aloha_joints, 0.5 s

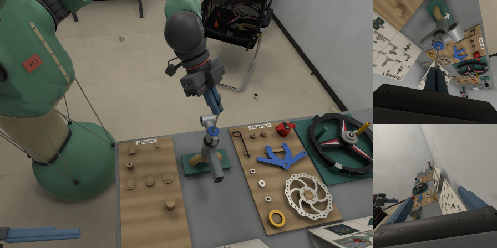R joints 141 -8 111 112 -64 -97 73, 699 -598 449, 91 33 -23, 30 -94 -16, 110. L joints 120 17 -104 96 -93 61 -122, 826 -160 305, 53 -25 -81, 43 90 -1, 4. Torso joints 506. Base. Camera 816 -568 772, -10 58 -81, 97 23 5
[2.088, 0.290, -1.810, 1.667, -1.616, 1.066, -2.124, 0.03, 2.460, -0.136, 1.933, 1.950, -1.125, -1.695, 1.272, 1.00, 0.506, 0.000, 0.000, 0.000]

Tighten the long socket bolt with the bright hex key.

[2.049, 0.319, -1.770, 1.656, -1.554, 1.034, -2.336, 0.00, 2.460, -0.137, 1.933, 1.950, -1.124, -1.694, 1.272, 1.00, 0.506, 0.000, 0.000, 0.000]
